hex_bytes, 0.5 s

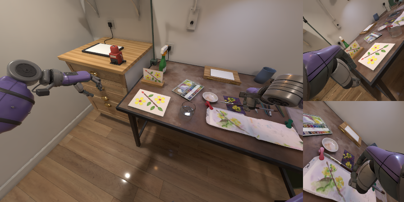R 432 368 313, 20 98 0, 43 -9 90, 0, tips 18 37 106, 19 54 107, 6 45 63, -10 43 56. L -272 333 382, 20 96 20, -69 28 -67, 32, tips 15 -23 124, 21 -70 126, 4 -70 125, -13 -71 122. Base. Camera 522, 0 72 69, 100 0 0

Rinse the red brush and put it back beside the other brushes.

69675E9808A8AFCC14FFF800800800800800800800800800800800800800800800800800800AB2800800800800800800800800800800800800800800800
